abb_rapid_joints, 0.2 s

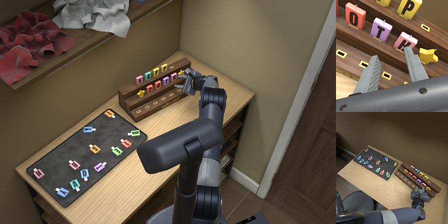R joints 32 73 45 72 44 41, 767 -267 119, 80 28 -53, 58 -61 55, 38. Torso joints 536. Base. Camera -463 421 1461, 59 -31 -74, -42 -91 4
MoveAbsJ [32.0,73.4,44.9,72.3,44.3,40.5], vmax, fine, tool0;
g_MoveTo 38.4;
Set_torso [535.9];
Set_base [0.0,0.0,0.0];

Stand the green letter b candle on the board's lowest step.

MoveAbsJ [30.0,69.1,51.4,66.1,45.6,21.9], vmax, fine, tool0;
